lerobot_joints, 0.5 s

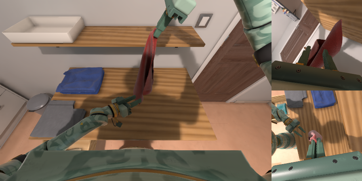R joints 90 27 -53 96 -132 125 -66, 471 -75 1313, 15 41 -90, 99 -2 15, 3. L joints 7 31 -48 119 29 -24 30, 380 -3 1010, 58 -78 -24, 69 62 -37, 38. Torso joints 446. Base. Head 0 54. Camera 107 0 1473, 58 0 -81, 0 -100 0
{"right_j1.pos": 90.4, "right_j2.pos": 27.4, "right_j3.pos": -52.9, "right_j4.pos": 96.1, "right_j5.pos": -131.7, "right_j6.pos": 125.0, "right_j7.pos": -65.8, "right_grip.pos": 3, "left_j1.pos": 7.5, "left_j2.pos": 31.4, "left_j3.pos": -47.6, "left_j4.pos": 118.7, "left_j5.pos": 29.1, "left_j6.pos": -23.7, "left_j7.pos": 29.6, "left_grip.pos": 34, "t1.pos": 446.1, "forward.pos": 0.0, "left.pos": 0.0, "turn_left.pos": 0.0, "pan.pos": 0.0, "tilt.pos": 54.4}

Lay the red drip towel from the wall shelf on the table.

{"right_j1.pos": 89.5, "right_j2.pos": 27.6, "right_j3.pos": -52.9, "right_j4.pos": 96.5, "right_j5.pos": -131.8, "right_j6.pos": 124.5, "right_j7.pos": -65.7, "right_grip.pos": 0, "left_j1.pos": 10.6, "left_j2.pos": 26.1, "left_j3.pos": -49.3, "left_j4.pos": 113.5, "left_j5.pos": 28.7, "left_j6.pos": -24.7, "left_j7.pos": 29.3, "left_grip.pos": 34, "t1.pos": 451.5, "forward.pos": 0.0, "left.pos": 0.0, "turn_left.pos": 0.0, "pan.pos": 0.0, "tilt.pos": 54.4}
